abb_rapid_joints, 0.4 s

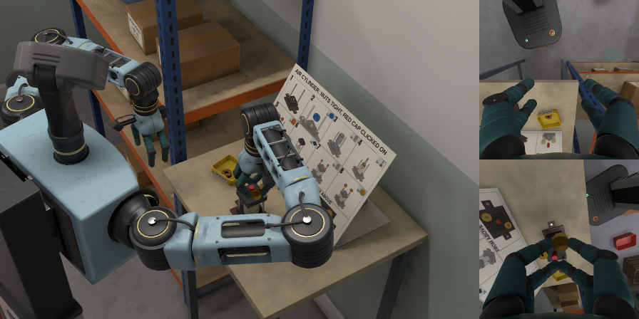R joints 100 54 -90 120 99 -89 -85, 410 -160 181, 4 7 -100, -88 48 0, 18, tips 19 -15 130, 19 19 131, -19 6 127, -19 -6 127. L joints 89 51 -82 134 95 -96 -22, 329 134 159, 0 0 -100, 26 97 0, 72, tips 19 44 131, 19 -44 131, -19 -44 131, -19 44 131. Torso joints 657. Base. Camera -340 -859 1255, 51 51 -69, 71 -70 1
T_ROB_R: MoveAbsJ [100.0,53.9,-90.3,119.8,98.6,-89.3,-84.9], vmax, fine, tool0;
T_ROB_R: g_MoveTo 17.8;
T_ROB_R: Set_thumb [19.0,-14.6,130.4];
T_ROB_R: Set_index [18.6,19.4,131.4];
T_ROB_R: Set_middle [-18.6,5.7,126.6];
T_ROB_R: Set_ring [-18.6,-5.6,126.6];
T_ROB_L: MoveAbsJ [89.1,50.9,-81.7,134.3,94.9,-96.0,-21.6], vmax, fine, tool0;
T_ROB_L: g_MoveTo 71.9;
T_ROB_L: Set_thumb [18.6,43.9,130.6];
T_ROB_L: Set_index [18.6,-44.2,131.2];
T_ROB_L: Set_middle [-18.6,-44.1,131.0];
T_ROB_L: Set_ring [-18.6,44.1,131.4];
Set_torso [657.3];
Set_base [0.0,0.0,0.0];

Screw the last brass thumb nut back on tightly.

T_ROB_R: MoveAbsJ [98.0,37.7,-87.8,109.1,100.9,-90.6,-125.5], vmax, fine, tool0;
T_ROB_R: g_MoveTo 3.2;
T_ROB_R: Set_thumb [19.0,1.4,123.4];
T_ROB_R: Set_index [18.6,-7.5,119.4];
T_ROB_R: Set_middle [-18.6,-4.0,120.9];
T_ROB_R: Set_ring [-18.6,4.4,121.1];
T_ROB_L: MoveAbsJ [89.1,50.9,-81.6,134.3,94.9,-95.9,-21.6], vmax, fine, tool0;
T_ROB_L: g_MoveTo 71.8;
T_ROB_L: Set_thumb [18.6,43.8,130.6];
T_ROB_L: Set_index [18.6,-44.6,131.2];
T_ROB_L: Set_middle [-18.6,-43.9,131.1];
T_ROB_L: Set_ring [-18.6,45.2,131.3];
Set_base [0.0,0.1,0.0];
